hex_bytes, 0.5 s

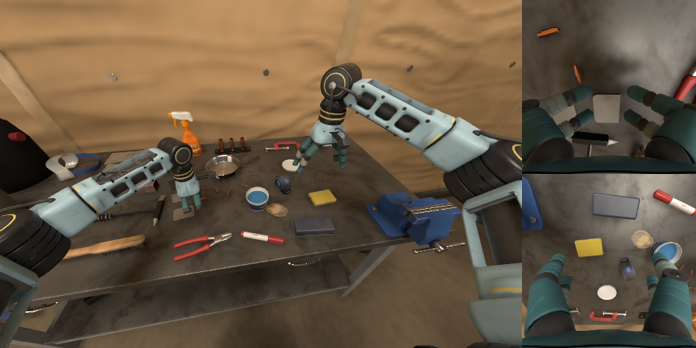R 174 313 417, 0 100 0, -99 0 -16, 112, tips 19 -66 131, 19 66 131, -19 66 131, -19 -66 131. L -231 479 397, 0 100 0, 34 0 -94, 40, tips 19 28 112, 19 -28 112, -19 -28 112, -19 28 112. Camera 515, 0 65 76, 100 0 0

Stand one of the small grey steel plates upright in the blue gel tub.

8008008008008008000008008008008008008008008008008008008007C47D9942800800800A62800800800800800800800800800800800800
